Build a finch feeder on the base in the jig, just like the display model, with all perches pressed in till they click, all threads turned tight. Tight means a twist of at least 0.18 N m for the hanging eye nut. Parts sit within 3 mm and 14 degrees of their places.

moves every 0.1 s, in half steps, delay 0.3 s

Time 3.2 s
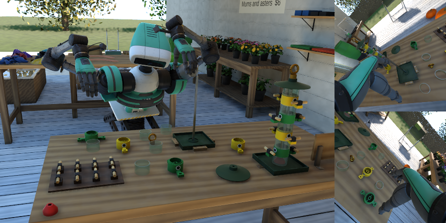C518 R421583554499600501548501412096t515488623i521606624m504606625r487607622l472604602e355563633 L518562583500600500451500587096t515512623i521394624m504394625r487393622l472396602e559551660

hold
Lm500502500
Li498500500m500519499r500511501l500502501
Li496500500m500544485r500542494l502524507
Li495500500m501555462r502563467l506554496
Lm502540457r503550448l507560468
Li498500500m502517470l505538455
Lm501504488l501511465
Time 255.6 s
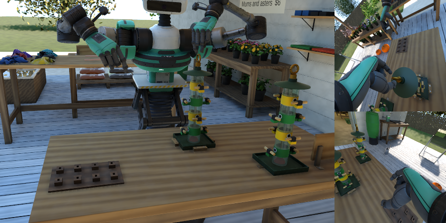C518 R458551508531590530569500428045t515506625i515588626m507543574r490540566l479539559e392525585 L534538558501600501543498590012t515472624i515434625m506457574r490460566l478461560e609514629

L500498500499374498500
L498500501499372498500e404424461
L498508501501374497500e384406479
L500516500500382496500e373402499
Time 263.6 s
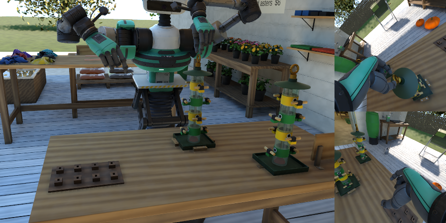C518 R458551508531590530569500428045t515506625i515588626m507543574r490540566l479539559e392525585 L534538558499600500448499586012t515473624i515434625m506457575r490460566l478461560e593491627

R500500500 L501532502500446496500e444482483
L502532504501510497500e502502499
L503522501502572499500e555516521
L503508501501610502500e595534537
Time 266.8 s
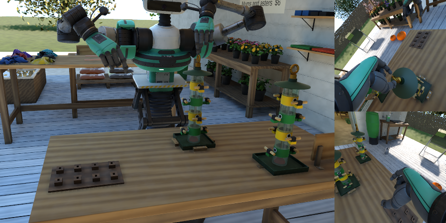C518 R458551508531590530569500428045t515506625i515588626m507543574r490540566l479539559e392525585 L533538558499600501501499600012t515472624i515434626m507456575r490459566l478461559e604501631

L502506499500372496500e387442458
L503512501500382496500e390454463
L503510501500422496500e423472479
hold
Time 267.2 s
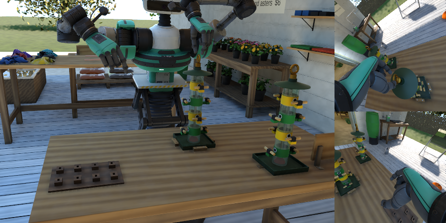C518 R458551508531590530569500428045t515506625i515588626m507543574r490540566l479539559e392525585 L533538558498600500422499563012t515472624i515434626m507456575r490459566l478461559e585488623

hold
hold
hold
hold
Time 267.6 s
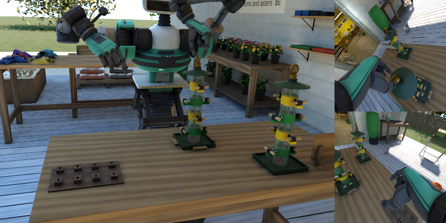C518 R458551508531590530569500428045t515506625i515588626m507543574r490540566l479539559e392525585 L534540558500600500406500533012t515472624i515434626m507456575r490459566l478461559e575484621

L498518501
L501532502500508500500
L503530501501550502500
L502516499501596502500e580516537
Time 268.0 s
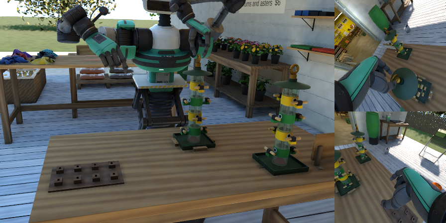C518 R458551508531590530569500428045t515506625i515588626m507543574r490540566l479539559e392525585 L534541558500600500406500533012t515472624i515434626m507456575r490459566l478461559e575485620

L501504502500620500500e600528552
L500498504500626500500
L499498503500626500500e603564551
L500498500499626503500
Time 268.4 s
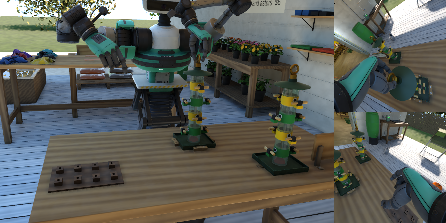C518 R458551508531590530569500428045t515506625i515588626m507543574r490540566l479539559e392525585 L534545558500600500437500578012t516472624i515434626m507456575r490459566l478461559e589488626

L500498500499622503500t498500500e570570535
L501498502499618503500
L500496500498618501500i501501499e535590485
L499496498499620503500t498499500e517604455
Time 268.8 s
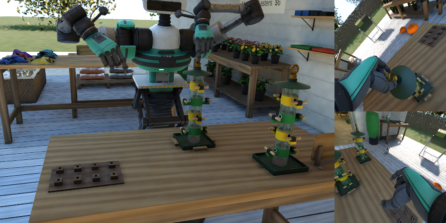C518 R458551508531590530569500428045t515506625i515588626m507543574r490540566l479539559e392525585 L533545558501600501520499598013t516473624i515434626m507456575r490459566l478461559e606502634

L502498499501622502500t498499500
L502498499501624502500
L500498500501626502500t498498500
L498500501503628501500t498498499
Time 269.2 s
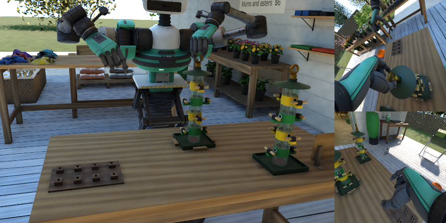C518 R458551508531590530569500428045t515506625i515588626m507543574r490540566l479539559e392525585 L534545558501600500586499550013t516473625i516434625m507456575r490459566l478461559e610519627

L498500501503628501500i499502499e417500416
L498498501503624501500i500502500
L498490501500556500500i500502500
L496482502502462499500
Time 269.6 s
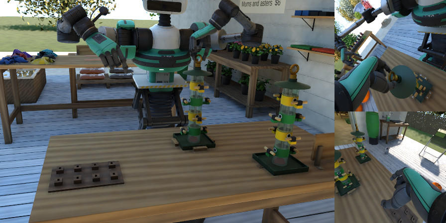C518 R458551508531590530569500428045t515506625i515588626m507543574r490540566l479539559e392525585 L534545558500600499593500464013t514473624i515434625m507456575r490459566l478461559e598524612

L502472504502396499500i499500500
L502468505500376500500t500498500i500499500
L501474502500374500500t501500500e569472581
L497480499500374500500
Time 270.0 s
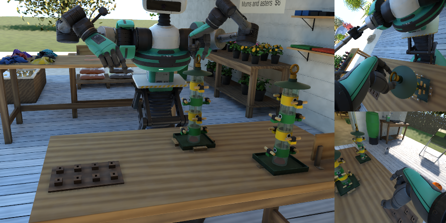C518 R458551508531590530569500428045t515506625i515588626m507543574r490540566l479539559e392525585 L533542558500600500596500471011t513472624i515435625m507456575r490459566l478461559e598523612

L497488499500374500500
L497492499498376501500
L499498503498380501500e500444535
L501500502498380501500
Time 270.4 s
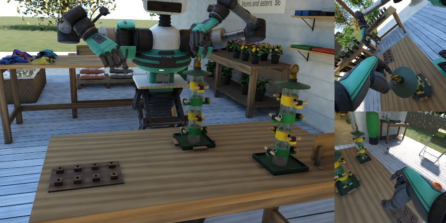C518 R458551508531590530569500428045t515506625i515588626m507543574r490540566l479539559e392526585 L534538558501600501583499556011t514472624i515434625m507456575r490459566l478461559e609517627

L500498500498378501500
L499502498500376500500e441432471
L498500496501374497500e419422461
L501498497501372497500e403422460
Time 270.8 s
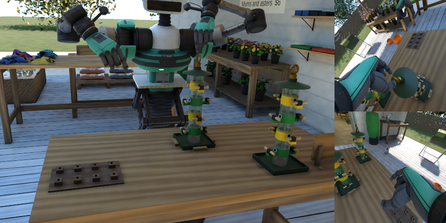C518 R458551508531590530569500428045t515506625i515588626m507543574r490540566l479539559e392525585 L534538559499600500512500599012t514472624i515434625m507456575r490459566l478461559e606506631

L501502502501372497500e394434457
L501512502501374497500e382438467
L501522502500400496500e397448480
L501532502501446497500e442476488
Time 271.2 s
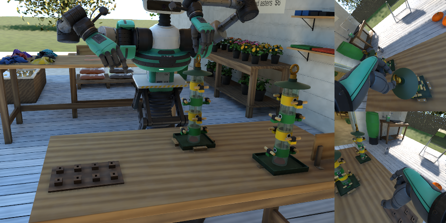C518 R458551508531590530569500428045t515506625i515588626m507543574r490540566l479539559e392525585 L534538558499600500430499572012t514472624i515434625m507456575r490459566l478461559e589491623

L501530502502510499500e503500501
L503522501503572501500e557516521
L503508501500610500500e595532537
L501502502500624500500e610548545
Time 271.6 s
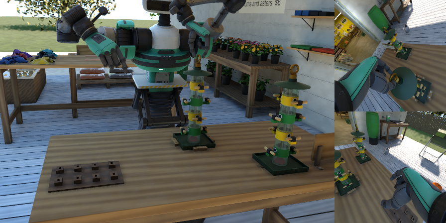C518 R458551508531590530569500428045t515506625i515588626m507543574r490540566l479539559e392525585 L534544558500600500408500539012t514472624i515434625m507456575r490459566l478461559e577485621

L499500503500628500500
L498500501500628500500e598570548
L500498500499624503500
L500498500499620503500e560570528
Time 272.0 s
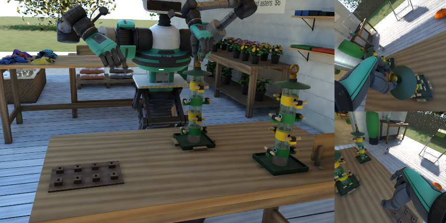C518 R458551508531590530569500428045t515506625i515588626m507543574r490540566l479539559e392525585 L534545558500600501455499589012t516472624i515434625m507456575r490459566l478461559e591491626

L500498500499618503500
L500496500498616501500t498500501e525586478
L502496499499616503500
L504500498501620502500
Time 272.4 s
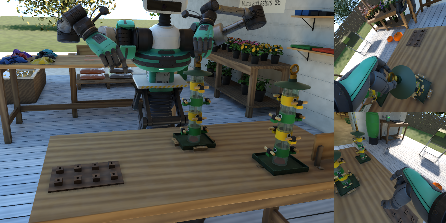C518 R458551508531590530569500428045t515506625i515588626m507543574r490540566l479539559e392525585 L533545559501600501548499587013t516472624i515433625m507456575r490459566l478461559e609508634

L502498499501624502500i499502501
L500498500501628502500
L498498501501628502500t498499499i500502500e427514414
L498500501503628501500e413496418
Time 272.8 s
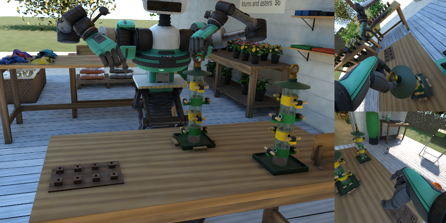C518 R458551508531590530569500428045t515506625i515588626m507543574r490540566l479539559e392525585 L534545559501600499597499523014t515473625i515433626m507456575r490459566l478461559e607521623

L498496501502606499500t499498499
L498488501500520500500i500502499
L500476500500430500500
L503470503500384500500t499497499i500499500
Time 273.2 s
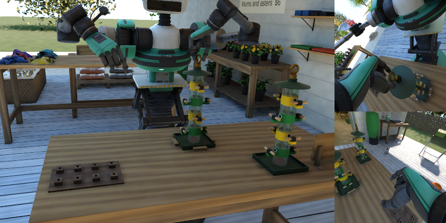C518 R458551508531590530569500428045t515506625i515588626m507543574r490540566l479539559e392525585 L534545558500600499581500442013t515474625i515434626m507456575r490459566l478461559e592523608

L502470504500374500500t500499500e572476580
L499476503500372500500e560468581
L497484499501374502500t501501500e544462575
L497488499498378501500e526452563
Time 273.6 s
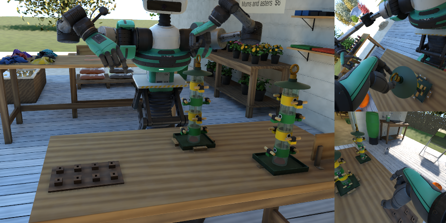C518 R458551508531590530569500428045t515506625i515588626m507543574r490540566l479539559e392525585 L534540558501600500600499502011t514471624i515435625m507456575r490459566l478461559e603520618

L500498500498380501500
L501498502498380501500
L500500500500378500500
L499500498499376498500e449428483
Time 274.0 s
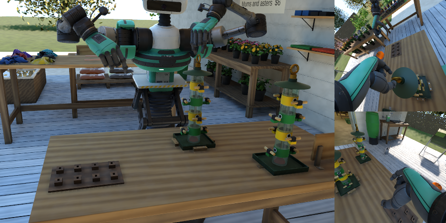C518 R458551508531590530569500428045t515506625i515588626m507543574r490540566l479539559e392525585 L534538558501600500562499578012t515472624i515434625m507456575r490459566l478461559e609511631

L499500498499374498500
L500498500499374498500e412422465
L502500499501374497500e397428460
L502504499501372497500
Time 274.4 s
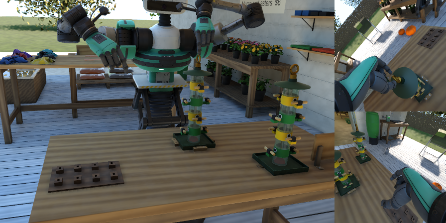C518 R458551508531590530569500428045t515506625i515588626m507543574r490540566l479539559e392525585 L534538558499600501481499598012t515472624i515434625m507456575r490459566l478461559e601499629

L501512502501378497500e388454460
L501510502501418497500e419466479
L501502502501464497500
hold
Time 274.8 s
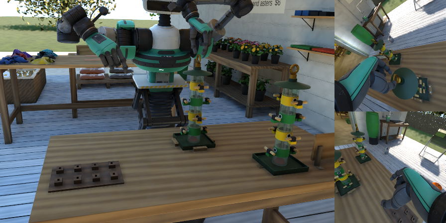C518 R458551508531590530569500428045t515506625i515588626m507543574r490540566l479539559e392525585 L534540558499600500412499547012t515472624i515434625m507456575r490459566l478461559e580487621

hold
hold
hold
L499518498
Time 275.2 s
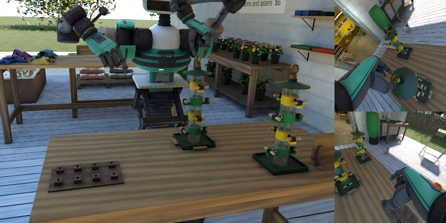C518 R458551508531590530569500428045t515506625i515588626m507543574r490540566l479539559e392525585 L534540558500600500406500533012t515472624i515434625m507456575r490459566l478461559e576485620

L500532500500510500500
L500530500500550500500
L502514499500596500500e575516537
L501504502501620502500e600528552
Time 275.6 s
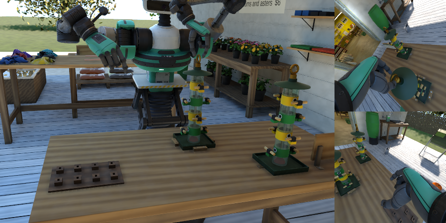C518 R458551508531590530569500428045t515506625i515588626m507543574r490540566l479539559e392525585 L534543558500600501406500535012t515472624i515434625m507456575r490459566l478461559e576486620

L500500504501626502500
L499500503498626501500e601562551
L500498500498626501500t498500500
L500498500499622503500
